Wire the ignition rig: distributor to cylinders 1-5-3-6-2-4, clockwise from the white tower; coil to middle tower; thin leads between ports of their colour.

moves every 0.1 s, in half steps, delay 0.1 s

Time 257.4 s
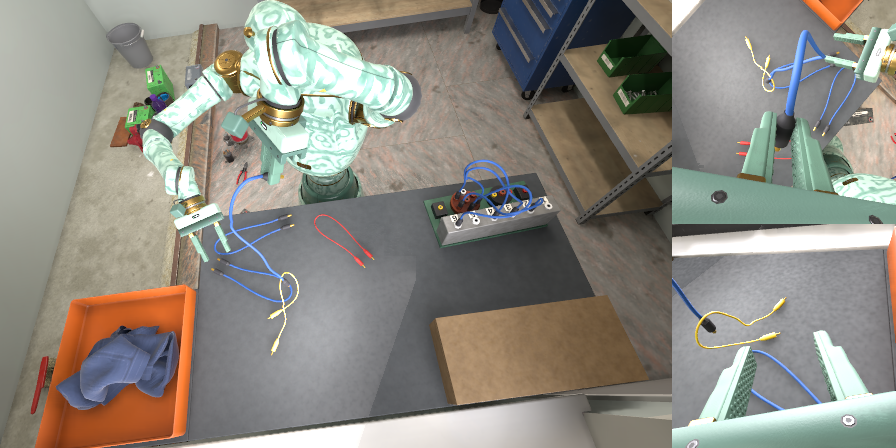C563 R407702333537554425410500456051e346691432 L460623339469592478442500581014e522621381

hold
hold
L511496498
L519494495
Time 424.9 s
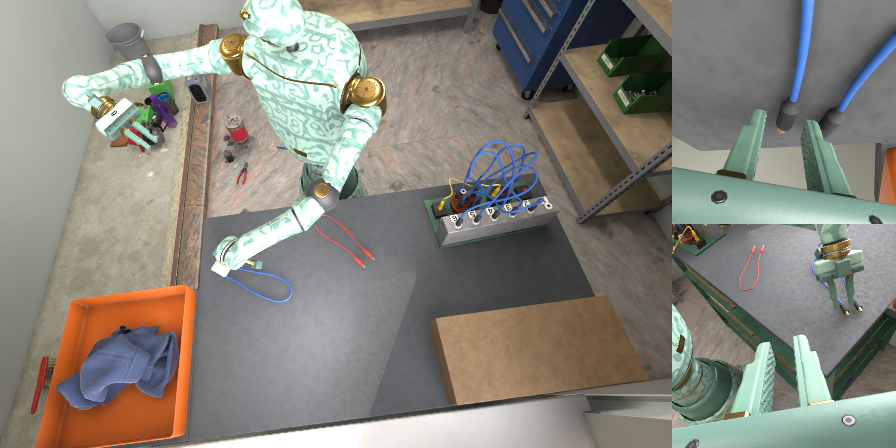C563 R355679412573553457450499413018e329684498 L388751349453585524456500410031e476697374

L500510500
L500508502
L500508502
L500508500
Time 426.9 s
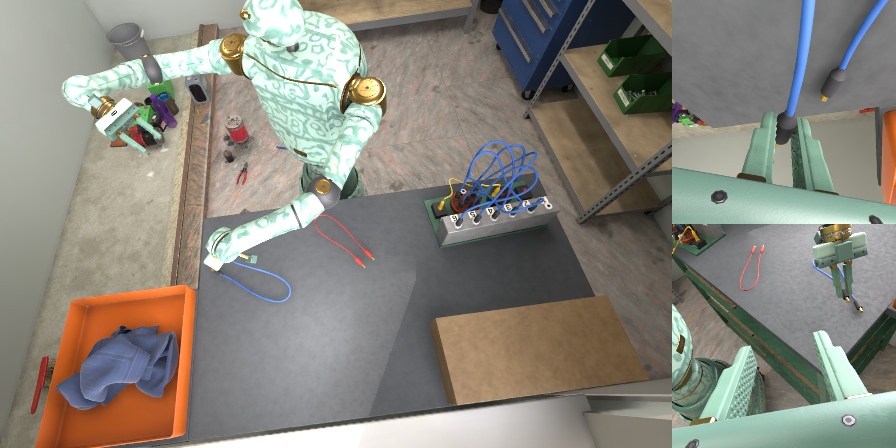C563 R355679411573553457450499413050e329684498 L389736350455586524452500412014e478691372

R507500495 L506392521495520491500
R507500493500502500500 L508394526495522491500
R509500493500502500500 L509396530493524491500
R512500492500502500500 L510396534490528490500
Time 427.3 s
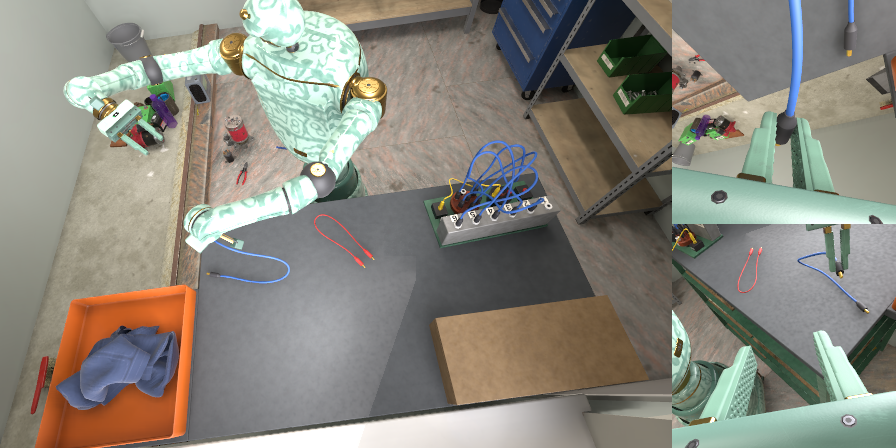C563 R357679410573553457449500414050e329684497 L390713355464589527440500420014e476675372

R514502490500504500500 L513396541488532488500
R517502487500504500500 L516398545486536485500
R519502485500504500500 L518400550484538487500
R521504483500506500500 L519400552482540487500
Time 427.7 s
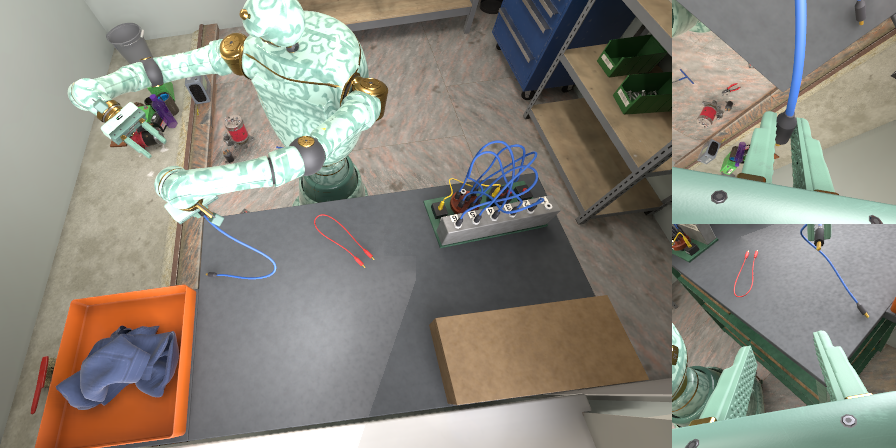C563 R360680407571553455447500415050e329685496 L394690364479595525421499438014e470658377

R522506479498506500500 L522402550480542488500
R522508479498506500500 L524400551477542490500
R526508478500508500500 L528398548477544490500
R528508477500508500500 L531398546477546492500
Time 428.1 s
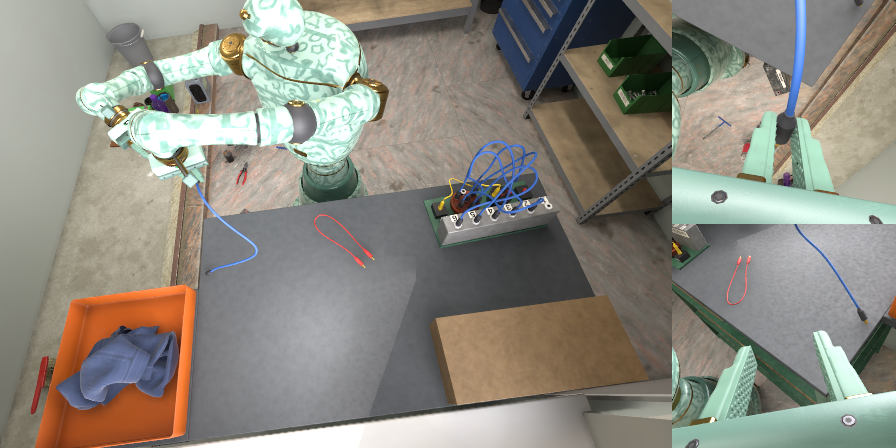C563 R364682402569553451443500418050e329686494 L399669375493599513406498466014e467641388

R529508475500508500500 L536400537474546496500
R531510473500508502500 L544402528474546498500
R534514469500508500500 L550410519476546500500
R534516467498508500500 L548422514475548502500
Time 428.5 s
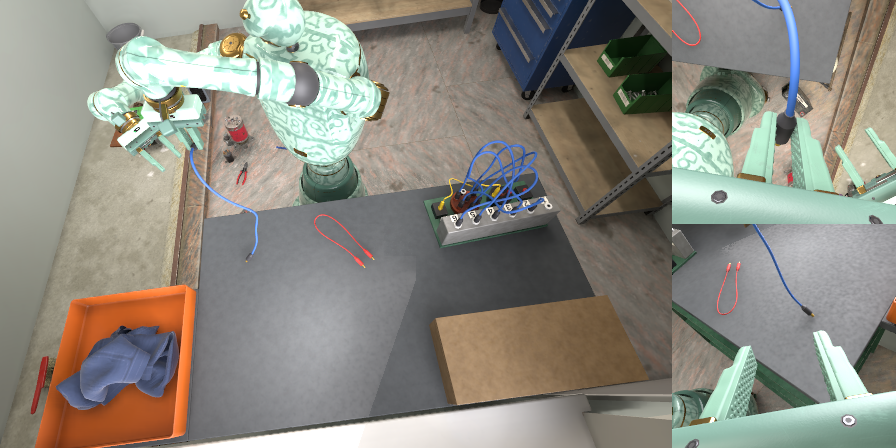C563 R371684396566554447438500422050e330688490 L407647383498600496400498501014e470626400

R534516465498510500500 L550442507477548504500
R538516466500510500500 L555462497479546506500
R543518465500510500500 L562478484481546507500
R543522463500512500500 L564490470481546507500
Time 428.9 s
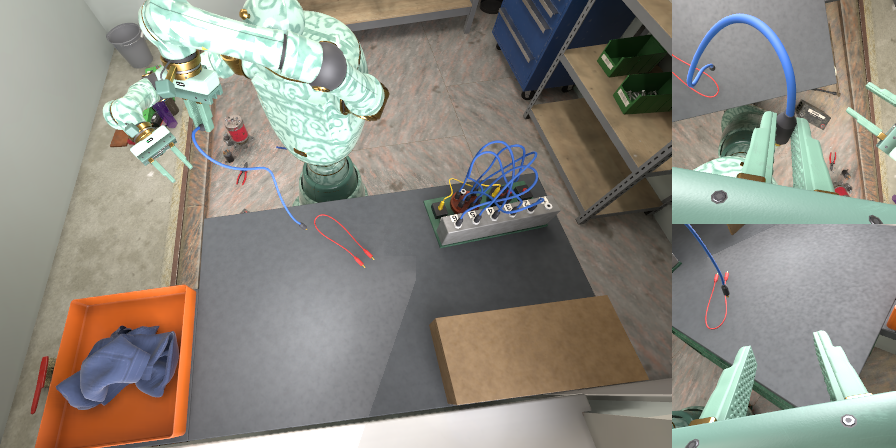C563 R379688389562553443432500426050e331691485 L419636383490597480407498537014e486616400

R541524460500512500500 L564494460482546509500
R541522460500512500500 L563492452486546510500
R544524459500512500500 L563490444488546508500
R546526459498512500500 L562488438490544508500
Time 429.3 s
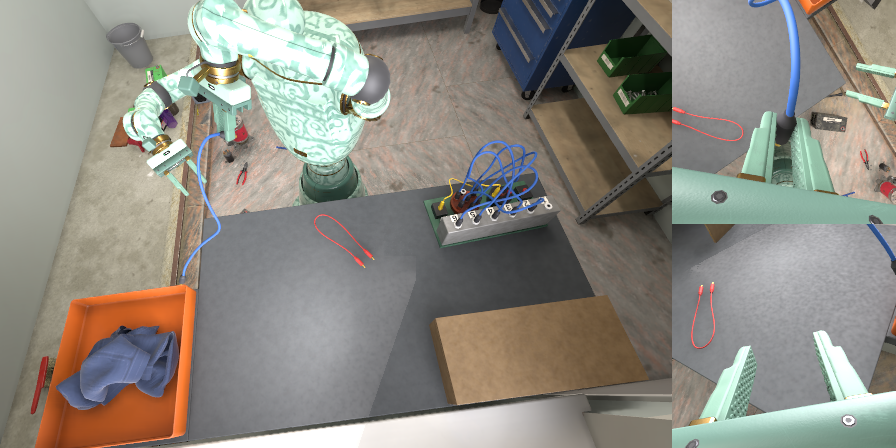C563 R389693380557553438426500433050e334694478 L433634373475593475426498568014e507618391

R543526465498510500500 L554490436493540507500
R538522468500510502500 L547490437493534507500
R531520471500510500500 L540490442493530505500
R529518473498508500500 L536490445495526503500
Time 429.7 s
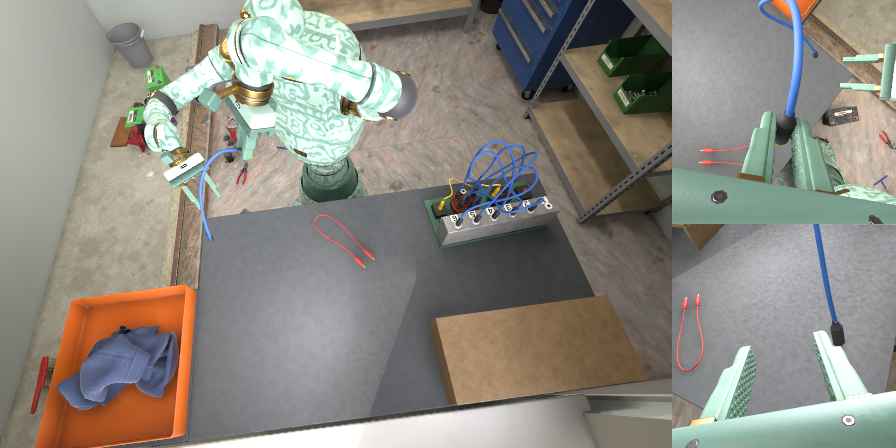C563 R398699372552553433421500439050e338696470 L444632359463590479449499586014e521624386

R526518476500506500500 L529492450497522504500
R524516480500506500500 L524492455497520504500
R519512483500506500500 L519492461498516502500
R514510488500504500500 L514492468498512500500
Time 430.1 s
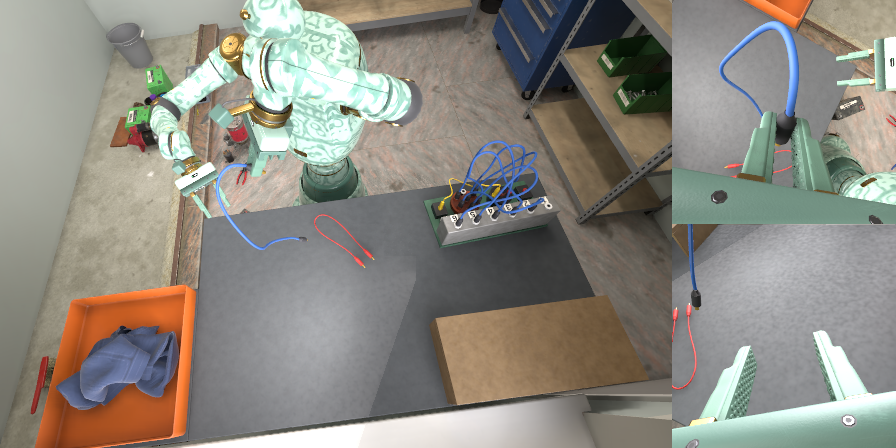C563 R403703366549553431418500443050e341699464 L450630348457589485465499594014e523627384

R510508492 L508494477498508500500
R507506495500502500500 L507498483498506500500
hold
R502498500
